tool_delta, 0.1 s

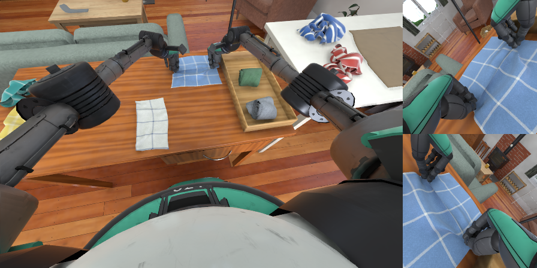R 70 478 610, 0 100 2, -55 -1 83, 0, tips 15 44 123, 21 49 125, 6 47 125, -12 47 122, -28 49 109. L -120 478 580, 2 100 0, -24 0 -97, 0, tips 15 -44 124, 22 -53 127, 5 -48 125, -12 -47 122, -28 -49 109. Base. Head -10 58. Camera 1273, 2 91 42, 100 -2 0

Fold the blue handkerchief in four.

R499500505501500500500t504528485i498481490m499491494r500501500l500500500 L499500504499500500500t504468483i496523490m500509495r500500500l500500500
